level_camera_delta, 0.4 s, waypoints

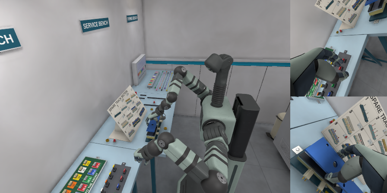R 11 742 918, 1 100 0, -97 0 25, 53, tips 13 6 105, 20 72 105, 5 72 105, -8 36 47. L -53 690 553, 0 100 0, 76 0 -65, 24, tips 13 -21 104, 19 -57 105, 5 -57 105, -8 -34 55. Base. Camera 842, -3 48 88, 100 6 0

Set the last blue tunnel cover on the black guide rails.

R500508501503501499486t501523497i499490499m500488498r500500500 L500500499500500500501t500500500i500500500m500500499r500500500 B500500500
